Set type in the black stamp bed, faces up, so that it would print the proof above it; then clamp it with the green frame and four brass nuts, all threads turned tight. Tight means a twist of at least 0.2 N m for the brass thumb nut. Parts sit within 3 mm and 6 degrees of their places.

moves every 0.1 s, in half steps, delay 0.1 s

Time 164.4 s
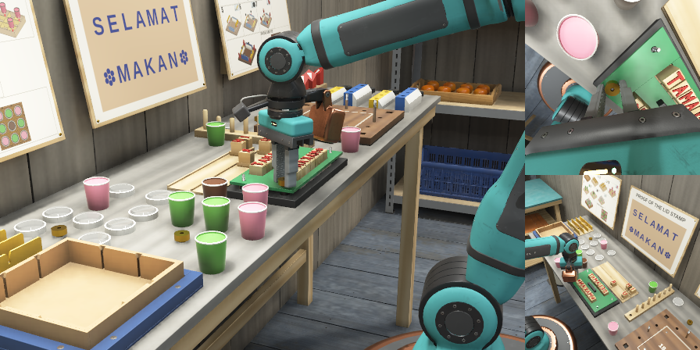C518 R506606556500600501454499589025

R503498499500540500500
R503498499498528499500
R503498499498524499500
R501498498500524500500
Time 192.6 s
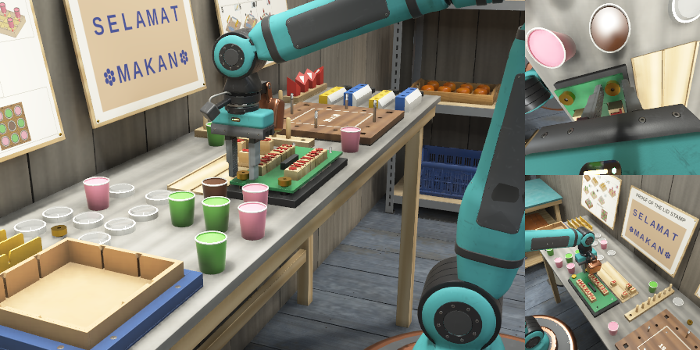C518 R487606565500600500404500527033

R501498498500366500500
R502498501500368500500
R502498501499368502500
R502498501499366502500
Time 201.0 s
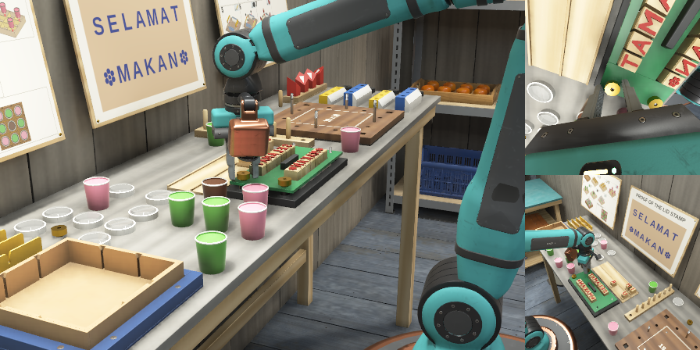C518 R487606565500600500593500536033

R500498500501374498482
R501500498500414500500
R501498498500466500500
R503498499500536500500
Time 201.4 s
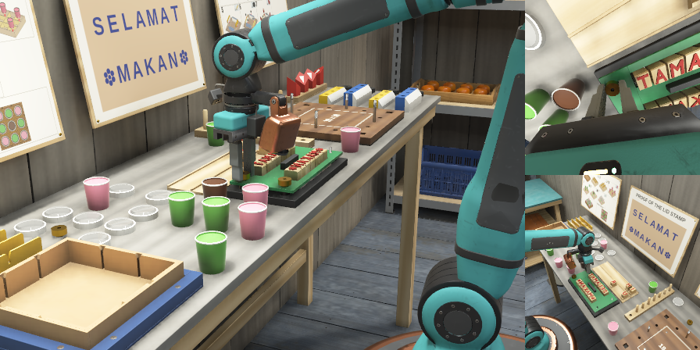C518 R486606565500600500559500581023

R503498499500588500500
R503498499500622500500
R503500499500632500500
R503500499500634500490
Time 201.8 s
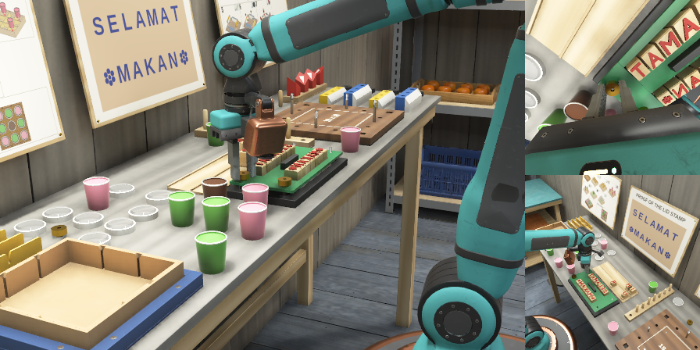C518 R487606565500600500595500531023

R503500499500634500500
R501500498500634500500
R501500498500634500500
R501500498500634500500
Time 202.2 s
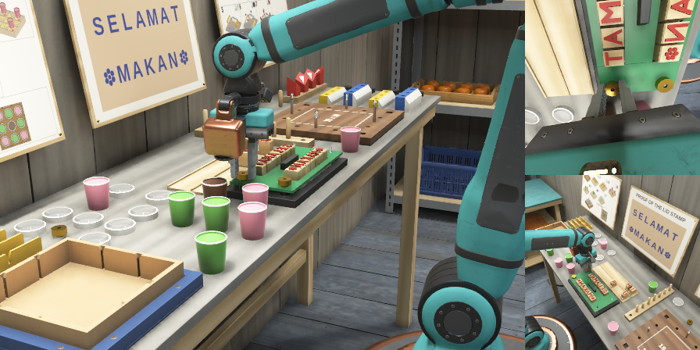C518 R487606565500600500588500452023

R501500498500634500500
R501500498500634500500
R501500498500634500500
R501500498500634500500
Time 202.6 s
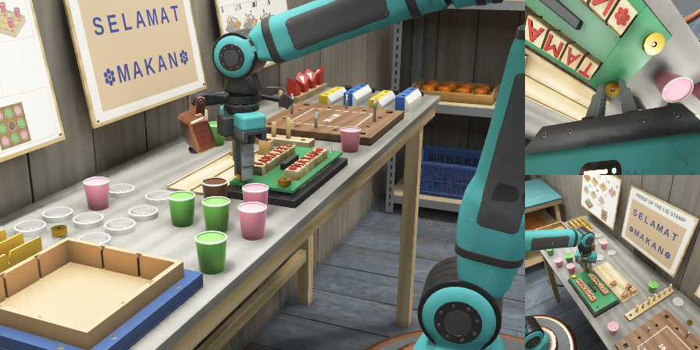C518 R487606565500600500524500403023

R501500498500634500500
R501500498500634500500
R501500498500634500500
R500500500500634500500
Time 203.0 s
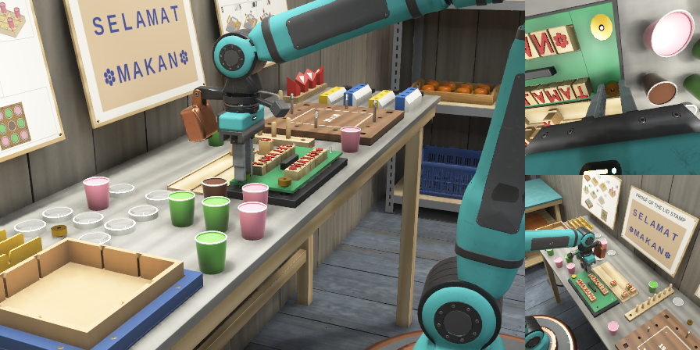C518 R487606565500600500446500416023

R500500500500634500500
R500500500500634500500
R502498501500630500500
R502498501500610500500
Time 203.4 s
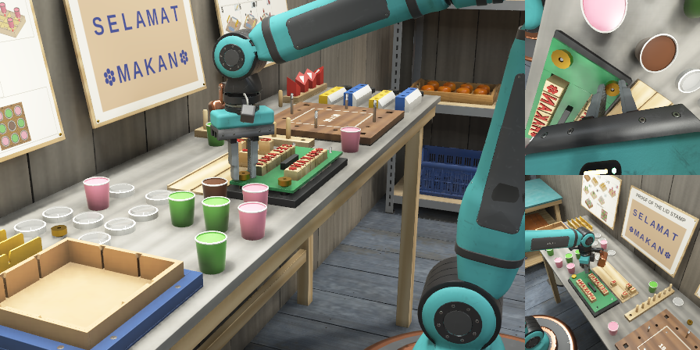C518 R487606565500600500402500482023

R502498501500588500500
R503498499500574500500
R503498499500568500500
R503498499500568500500
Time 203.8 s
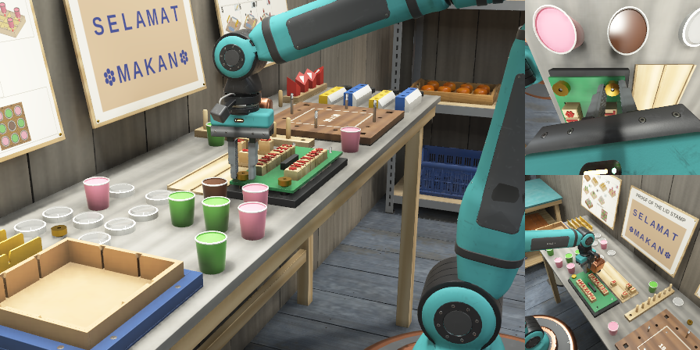C518 R487606565500600500405500532023

R503498499500498500500
hold
hold
hold
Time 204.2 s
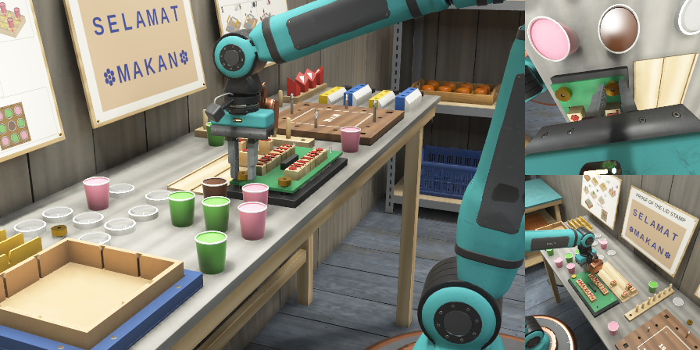C518 R487606565500600500405500532023

hold
R503498499500530500500
R503498499500556500500
R503498499500556500500
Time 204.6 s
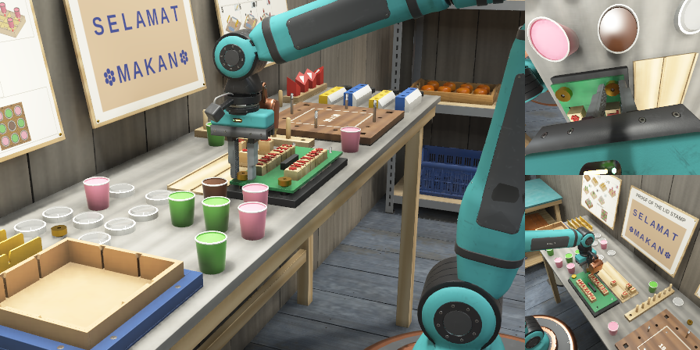C518 R487606565500600500411500545023

hold
hold
hold
hold
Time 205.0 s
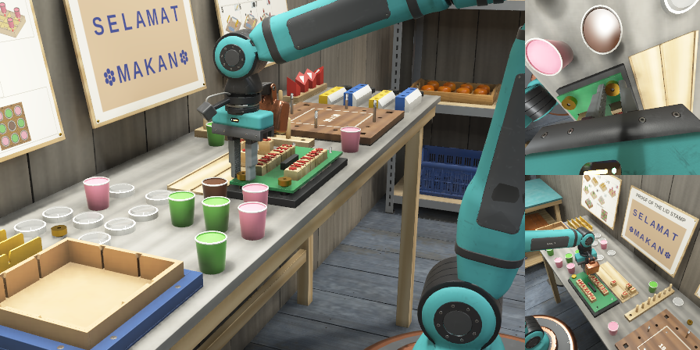C518 R486606565500600500417500556023

R503498499500502500513
hold
hold
hold
hold
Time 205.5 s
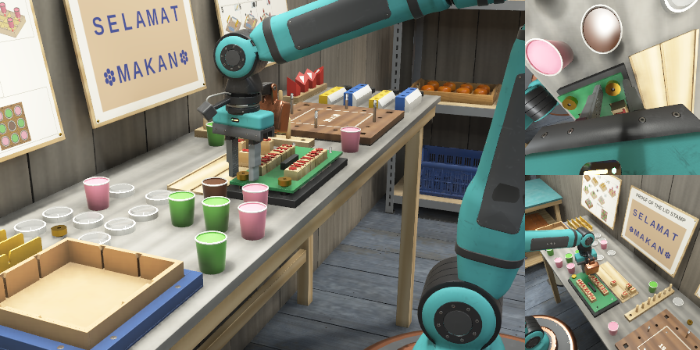C518 R487606565500600500418500557036

hold
R500488500
R500476500
R503460499
R497452496
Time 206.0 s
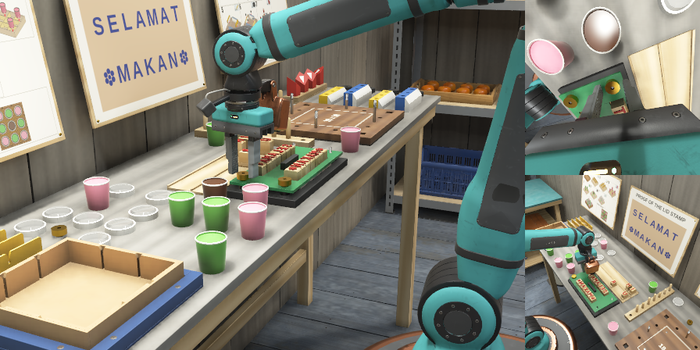C518 R487603565500600500418500557036

R469456478500506500500
R432468458500514500500
R403482439500520500500
R389490432500522500500
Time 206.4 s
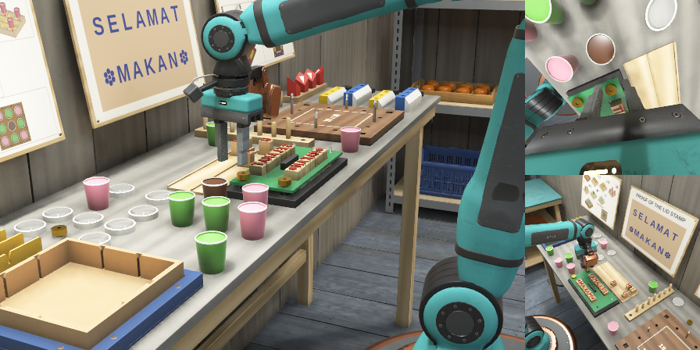C518 R477597559500600500422500562036

R387494428500524500500
R385494427500524500500
R385496427499524502500
R385498427499522502500
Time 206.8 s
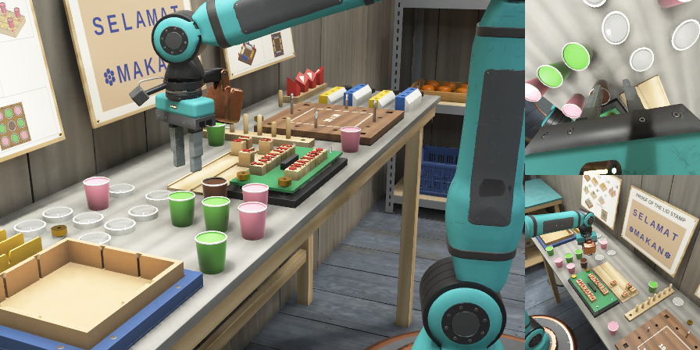C518 R457596547501600501432500573036

R384498429499522502500
R384500429497524501500
R384500429497524501500
R384502429499524502500
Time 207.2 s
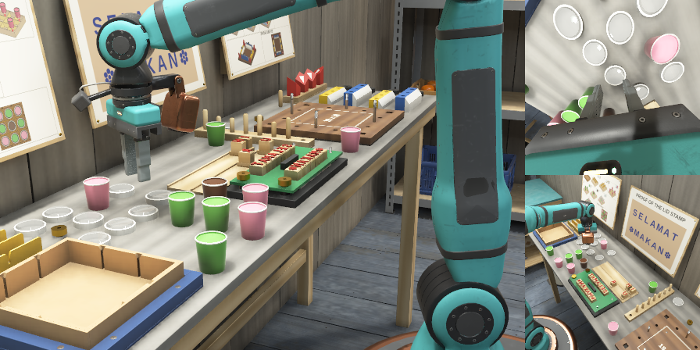C518 R436596534501600501443500582036

R384504429499524502500
R389506429499522502500
R403510439499520502500
R425512454499514502500
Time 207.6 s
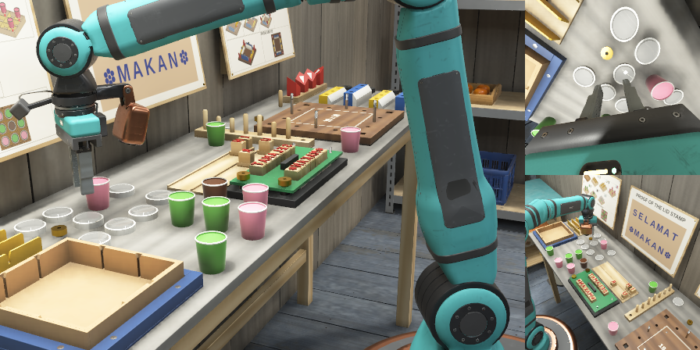C518 R417598522501600501454500589036

R456516473499508502500
R482516488
R497512498
hold
